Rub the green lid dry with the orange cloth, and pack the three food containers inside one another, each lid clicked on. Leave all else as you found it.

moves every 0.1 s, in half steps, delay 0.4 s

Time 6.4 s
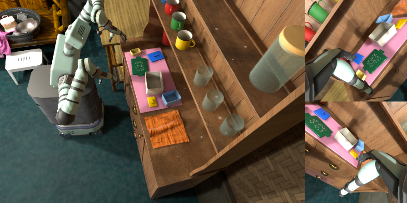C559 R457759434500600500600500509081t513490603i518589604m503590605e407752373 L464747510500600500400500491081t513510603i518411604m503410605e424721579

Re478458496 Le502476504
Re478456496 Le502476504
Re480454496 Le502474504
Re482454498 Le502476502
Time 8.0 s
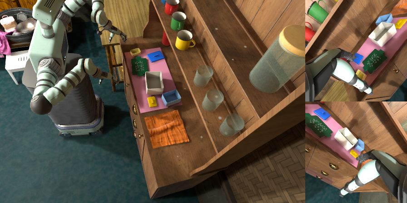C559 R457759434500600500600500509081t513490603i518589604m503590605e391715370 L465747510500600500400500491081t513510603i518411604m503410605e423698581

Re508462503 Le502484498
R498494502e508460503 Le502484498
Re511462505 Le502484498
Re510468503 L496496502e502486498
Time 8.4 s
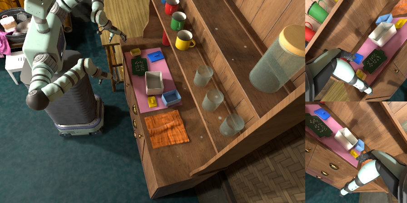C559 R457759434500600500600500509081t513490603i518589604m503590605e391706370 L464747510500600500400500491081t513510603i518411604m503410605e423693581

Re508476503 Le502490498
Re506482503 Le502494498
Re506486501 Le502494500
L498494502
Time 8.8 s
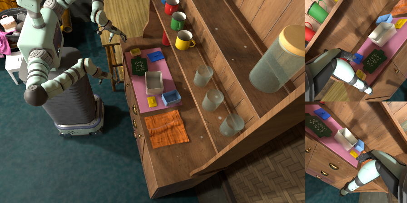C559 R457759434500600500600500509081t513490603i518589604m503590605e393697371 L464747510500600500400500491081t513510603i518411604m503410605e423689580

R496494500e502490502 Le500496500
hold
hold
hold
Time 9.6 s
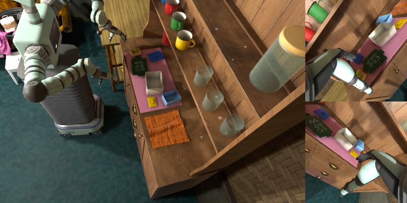C559 R457759434500600500600500509081t513490603i518589604m503590605e394692372 L464747510500600500400500491081t513510603i518411604m503410605e424687580

L491534591
L491536593
R498496502 L493536591
L493536591
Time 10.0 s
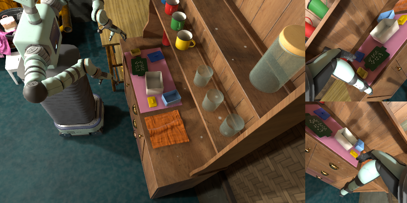C559 R457759433500600500600500509081t513490603i518589604m503590605e394692372 L464750519500600500400500491081t513510603i518411604m503410605e422689586

L491536591
L491536591
L493536591
L493536591
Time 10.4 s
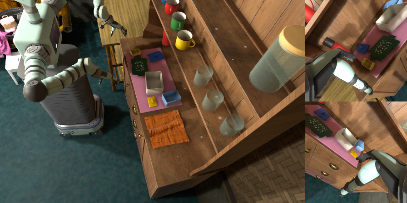C559 R457758434500600500600500509081t513490603i518589604m503590605e394692372 L463760542500600500400500491081t513510603i518411604m503410605e410697607

L493536589
L492532581
L493526569500500498500
L496514541
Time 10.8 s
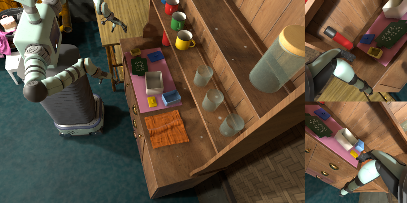C559 R457758434500600500600500509081t513490603i518589604m503590605e394692372 L461769562500600500400500491081t513510603i518411604m503410605e397703619

hold
hold
hold
hold
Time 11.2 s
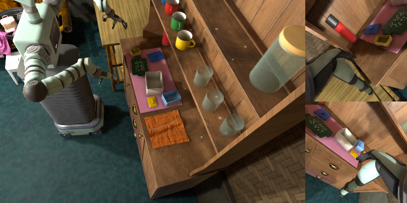C559 R457758434500600500600500509081t513490603i518589604m503590605e394692372 L460775576500600500400500491081t513510603i518411604m503410605e388705624

hold
L496494498
hold
hold
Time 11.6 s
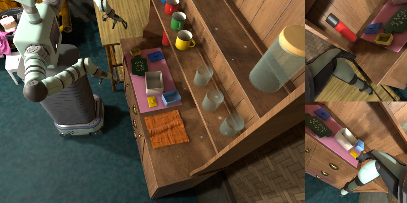C559 R457758434500600500600500509081t513490603i518589604m503590605e394692372 L461775576501600500400500491081t513510603i518411604m503410605e387705624

L498496500
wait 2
B506497500
B517491500
B530485500
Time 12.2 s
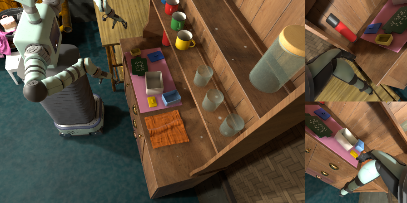C559 R457758434500600500600500509081t513490603i518589604m503590605e394692372 L460775576501600500400500491081t513510603i518411604m503410605e387705624

B541480501
B549477501
B552474500
B552474500
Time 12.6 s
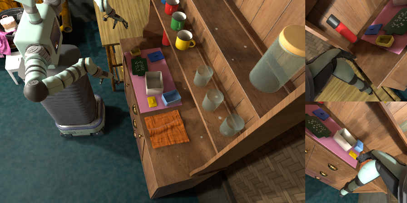C559 R460757433501600500600499509081t513490603i518589604m503590605e398692371 L463774575501600499400501491081t513510603i518411604m503410605e391705623

B548476501
B541480501
B531485500
B519491500
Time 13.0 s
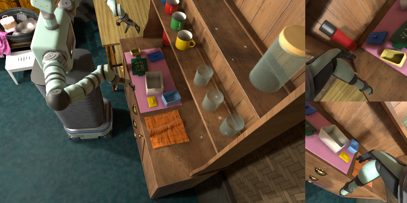C559 R485759423499600500600501509081t513490603i518589604m503590605e419692363 L489775565500600500400500491081t513510603i518411604m503410605e412705615

hold
hold
hold
hold
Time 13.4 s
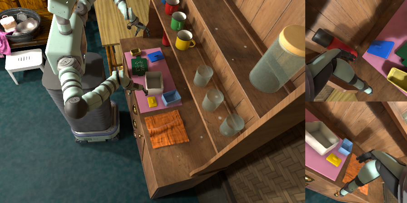C559 R502759416500600500600500509081t513490603i518589604m503590605e438692355 L505775558500600500400500491081t513510603i518411604m503410605e430705608

hold
hold
hold
hold
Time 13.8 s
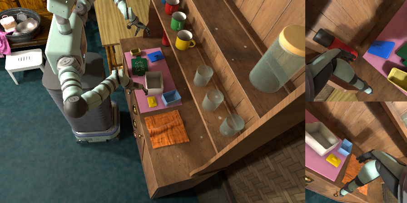C559 R501758417500600500600500509081t513490603i518589604m503590605e439692354 L504774559501600500400501491081t513510603i518411604m503410605e431705607

hold
hold
E503504
E515522
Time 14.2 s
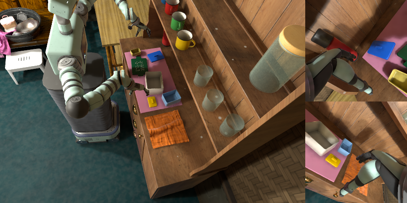C559 R503759417500600500600500509081t513490603i518589604m503590605e440692355 L506775559500600500400500491081t513510603i518411604m503410605e432705607

E531547
E542564
E539559
hold
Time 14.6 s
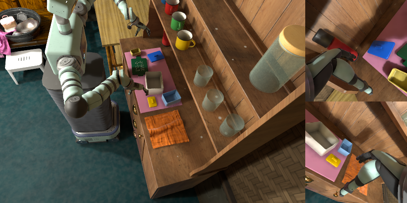C559 R502758417500600500600500509081t513490603i518589604m503590605e440692355 L505775559501600500400501491081t513510603i518411604m503410605e432705607

hold
hold
hold
hold
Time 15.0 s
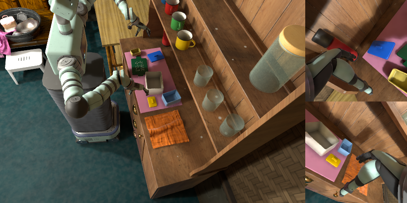C559 R502758417500600500600500509081t513490603i518589604m503590605e440692355 L505775559501600500400500491081t513510603i518411604m503410605e432705607

hold
hold
R522514484500498500500t500504501i500496501m500496500
R545532466500496500500t500510501i500490501m500490500
R560544455500494500500t500511501i500488501m500488500
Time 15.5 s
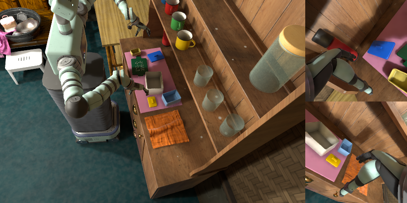C559 R502758417500600500600500509081t513490603i518589604m503590605e440692355 L505775559501600500400500491081t513510603i518411604m503410605e432705607

R569550450500494500500t500506500i500495500m500494500
R571550448500494498500t500504500i500496500m500495500
R569550448500494498500t500505500m500498500
R569550448500494498500t500517500i500489500m500494500
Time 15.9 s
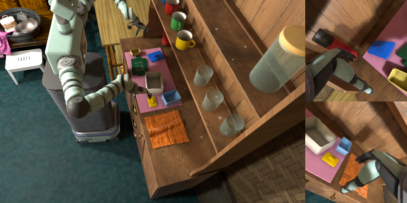C559 R509763412499600500599501511074t513496605i518582606m503583605e441693355 L505775559501600500400501491081t513510603i518411604m503410605e432705607

R569548448498494498500t500504500i500499500m500499500
R569548450498494498500t500497500e552520527
R571552450500494498500m500501500
R569556452500494498500
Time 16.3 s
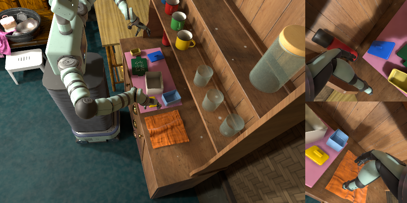C559 R525775401499600500599501516061t513503605i518576606m503577605e448697357 L505775559501600500400501491081t513510603i518411604m503410605e432705607

R560564455500494498500
R547570464500494498500
R532574475498496498500
R515560487498496498500
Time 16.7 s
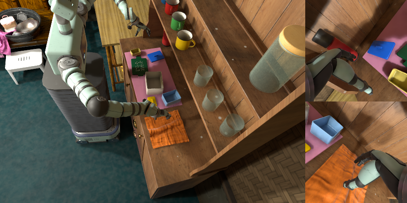C559 R540787390499600500598501521059t513504605i518575606m503576605e459702362 L505775559501600500400501491081t513510603i518411604m503410605e432705607

R504540496
R498524500
R498516502
R498508502
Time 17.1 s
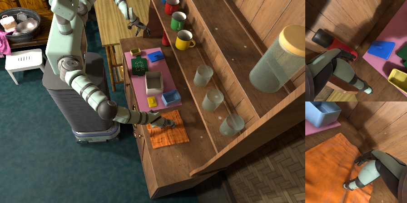C559 R550804383499600500597501525060t513503605i518575606m503576605e467720367 L505775559501600500400501491081t513510603i518411604m503410605e432705607

hold
R498506500
hold
Rt500502500i500498500m500497501
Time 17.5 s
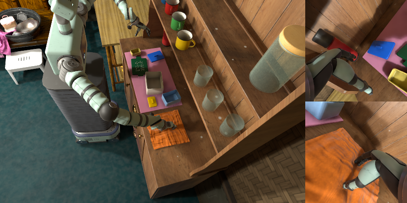C559 R551808383500600500597500526060t513503605i518575606m504575605e468724367 L505774559501600500400501491081t513510603i518411604m503410605e432705607

R496504500t500504500i500496500m500495501
R496502500m500495500
Rt500504500i500496500m500495500
R496500500t500504500i500496500m500495500
Rt500504500i500496500m500495500
R496500502t500504500i500495500m500495500
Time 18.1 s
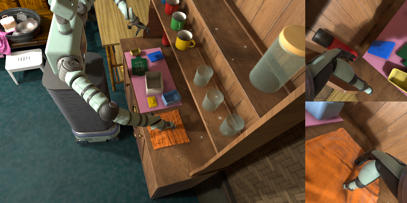C559 R551808383501600500597499526057t513504605i518573606m504574605e468724367 L505775559501600500400501491081t513510603i518411604m503410605e432705607

Rt500504500i500495500m500495500
Rt500505500i500495500m500495500
Ri500495500m500495500
Rt500505500i500495500m500495500
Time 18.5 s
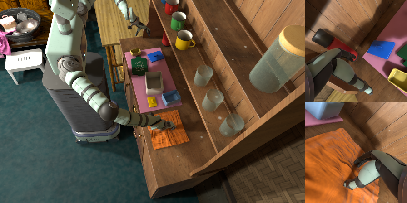C559 R551808383500600500597500526050t513507605i518570605m504569605e468724367 L505775559501600500400501491081t513510603i518411604m503410605e432705607

Ri500495500m500495500
Rt500505500i500495500m500495500
Rt500505500i500494500m500495500
Rt500505500i500494500m500495500
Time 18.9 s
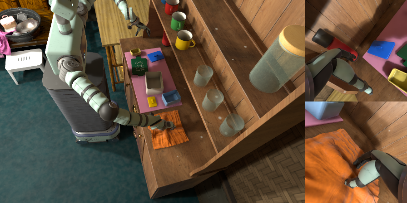C559 R551808383500600500597500526041t513511605i518566605m504564605e468724367 L505775559501600500400501491081t513510603i518411604m503410605e432705607

Rt500505500i500494500m500495500
Rt500505500i500494500m500495500
Rt500505500i500494500m500495500
R496500500t500506500i500493500m500495500
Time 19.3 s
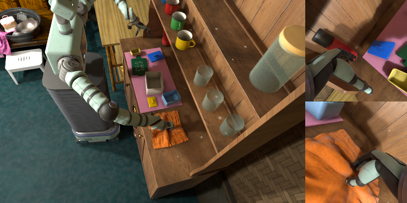C559 R551808383500600500597500526030t513516605i518560606m504557605e468724367 L505775559501600500400501491081t513510603i518411604m503410605e432705607

Rt500506500i500493500m500495500
Rt500506500i500493500m500495500
R498500502t500506500i500493499m500495500
R498500502500498500500t500506500i500492499m500495500
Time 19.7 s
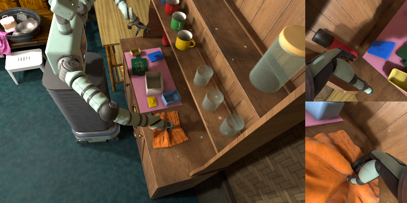C559 R551808383500600500597500526021t513520605i517555606m504552605e468724367 L505775559501600500400501491081t513510603i518411604m503410605e432705607

Rt500506500i500493499m500495500
Rt500506500i500495499m500495500
Rt500507500i500495499m500495500
Rt500505499i500499500m500499500
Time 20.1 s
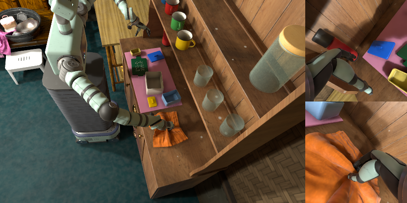C559 R551808383500600500597500526007t513526605i518547606m504546605e468724367 L505775559501600500400501491081t513510603i518411604m503410605e432705607

Rt502519493i499489496m500494497
Rt504534483i497479489m501488493
Rt506541474i496473483m502485490
Rt506541474
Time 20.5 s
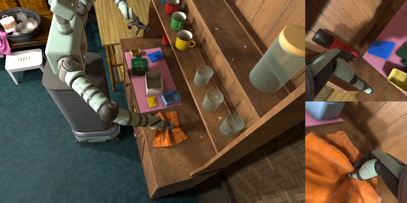C559 R551807383500600500596500526000t513530606i518542605m504541606e468724367 L505775559501600500400501491081t513510603i518411604m503410605e432705607

Ri495473483m502487492
Rt506540475
hold
hold
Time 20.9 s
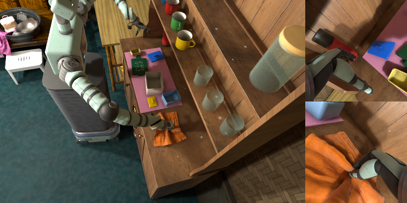C559 R551808383500600500596500526000t513532605i519542605m503538605e468724367 L505775559501600500400501491081t513510603i518411604m503410605e432705607

R496476500500498498500
R496450500500494496500
R496422500501488494500
R496402502501484492500
R496394502501482490500
R496392502503482490500
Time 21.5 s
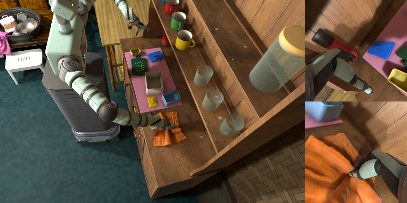C559 R551804383501600500596499527000t513533605i519542605m503538605e467723367 L505775559500600500400500491081t513510603i518411604m503410605e432705607

R496392502503482490500e473464483
R496392504501480488500
R493394515501478488500
R485400529501478488500
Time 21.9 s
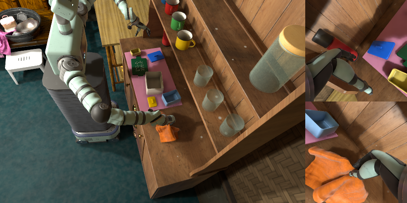C559 R550784383508600501592492539000t513533605i519542605m503538605e461715361 L505775559501600500400501491081t513510603i518411604m503410605e432705607

R479410548501478490500
R476426568499476494500
R470446584498476496500
R467466593498478498500
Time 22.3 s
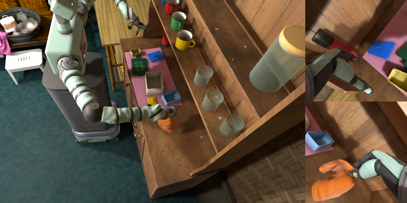C559 R550761385516599503584484552000t513533605i519542605m503538605e454707357 L505775559500600500400500491081t513510603i518411604m503410605e432704607

R465482597496480500500e515484513
R465492601496482500500e519486516
R465496601498482500500e524492518
R465496599498482500500
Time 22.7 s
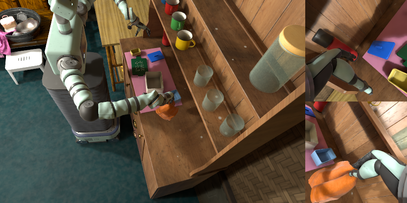C559 R544747401521598505572481566000t513533605i519542605m503538605e451702357 L505775559501600500400501491081t513510603i518411604m503410605e432704607

R463496599498482500500
R463496601498482500500
R463496601496482500500
R465496599496482500500
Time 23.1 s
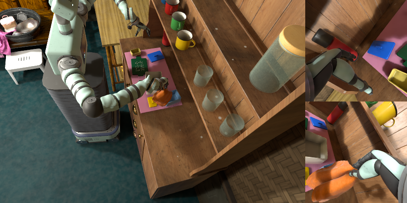C559 R537746423520598505562483576000t513533605i519542605m503538605e455699360 L505775559500600500400500491081t513510603i518411604m503410605e432705607

R465498599498482500500e544488546
R463498599498480498500
R463496599498482498500
R463496599498482500500
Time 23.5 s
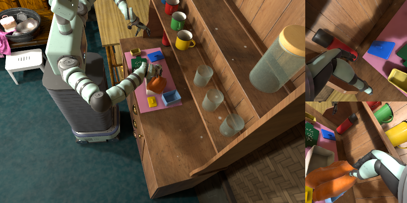C559 R529745445520598505551485585000t513533605i519542605m503538605e462698366 L505775559501600500400501491081t513510603i518411604m503410605e432705607

R465498597496482500500
R465498597496482498500
R465504597498482498500
R465514595498480500500e535502580
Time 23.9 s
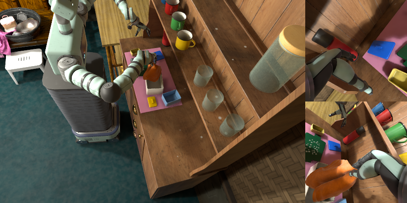C559 R522746467520598505539487591000t513533605i519542605m503538605e472695376 L505775559501600500400501491081t513510603i518411604m503410605e432705607

R468532587496478502500
R471550576495476506500
R479570556495476514500
R489580537494478522500
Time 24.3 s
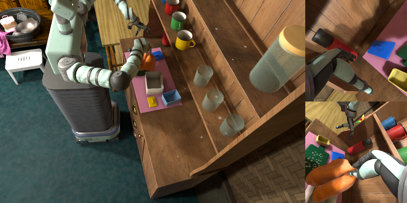C559 R515747489520598505526490596000t513533605i519542605m503538605e481695392 L505775559501600500400500491081t513510603i518411604m503410605e432705607

R494582520494482522500
R495572508494486518500
R496542500497490510500
hold
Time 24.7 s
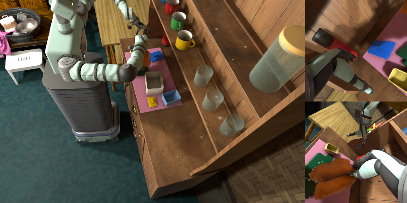C559 R510760505511599503509496600000t512533605i519542605m503538605e487701408 L505775559501600500400501491081t513510603i518411604m503410605e432705607

R498498498500500500500
R498496498
hold
hold
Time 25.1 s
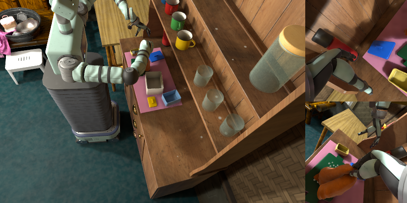C559 R509773507500600500500500600000t512533605i519542605m503538605e490715415 L505775559500600500400500491081t513510603i518411604m503410605e432705607

hold
R498496496
R497494494
R496494496
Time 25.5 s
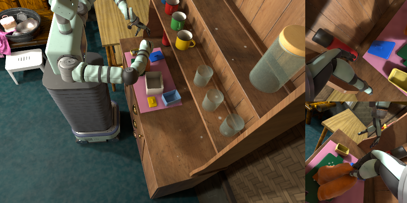C559 R509773507500600500500500600000t512533605i519542605m503538605e490715415 L505775559501600500400501491081t513510603i518411604m503410605e432705607

hold
hold
hold
hold
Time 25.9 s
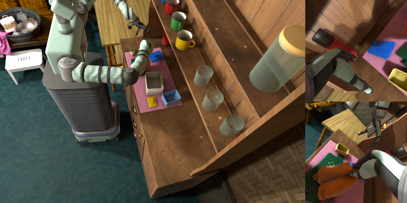C559 R509773506500600500500500600000t512533605i519542605m503538605e490715415 L505775559501600500400501491081t513510603i518411604m503410605e432705607

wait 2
R496524498
R496554498
R498574496
R498582496
